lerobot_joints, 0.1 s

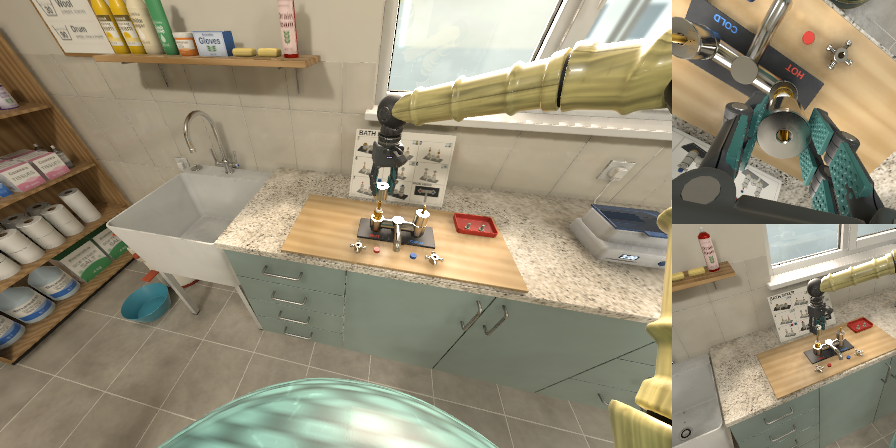R joints 126 21 53 91 -54 -71 39, 785 -36 210, -1 0 -100, -23 97 0, 43. Torso joints 656. Base. Camera 133 13 611, 74 12 -66, 16 -99 0
{"j1.pos": 126.2, "j2.pos": 21.2, "j3.pos": 52.9, "j4.pos": 91.0, "j5.pos": -54.4, "j6.pos": -71.4, "j7.pos": 39.0, "grip.pos": 38, "t1.pos": 655.5, "forward.pos": 0.0, "left.pos": 0.0, "turn_left.pos": 0.0}

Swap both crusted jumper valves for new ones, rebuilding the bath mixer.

{"j1.pos": 126.1, "j2.pos": 21.2, "j3.pos": 52.7, "j4.pos": 91.2, "j5.pos": -54.6, "j6.pos": -71.1, "j7.pos": 39.2, "grip.pos": 30, "t1.pos": 655.4, "forward.pos": 0.0, "left.pos": 0.0, "turn_left.pos": 0.0}
